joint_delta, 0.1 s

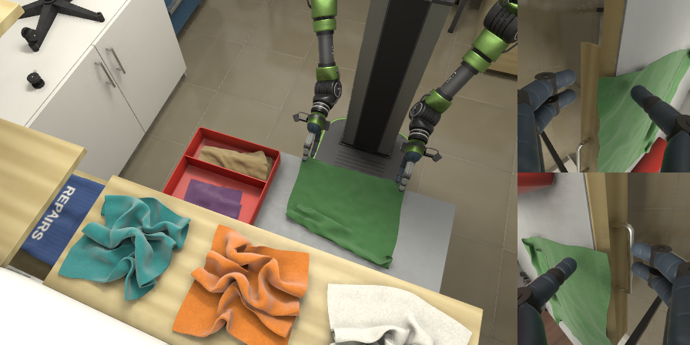R joints -27 -21 65 -141 -46 -26, 381 -171 4, 68 0 -73, -73 0 -68, 57, tips 0 -38 146, 12 37 147, -12 37 147. L joints -35 -20 64 -132 -50 -31, 380 157 2, 68 0 -73, 73 0 68, 57, tips 0 38 145, 12 -37 146, -12 -37 147. Torso joints 814. Base. Camera 1068 25 1183, -42 -25 -88, -38 92 -8

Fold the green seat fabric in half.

R485521445484440527501t500500500i500500500m500500500 L488522445476445534501
